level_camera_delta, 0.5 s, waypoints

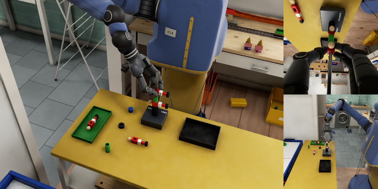R 72 857 986, 54 82 -21, 36 0 93, 15, tips 0 -19 176, 15 18 178, -15 18 177. Camera 1042, 1 67 74, 100 -2 0

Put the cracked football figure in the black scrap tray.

R500478500501500500486t500512496i500490497m500490497
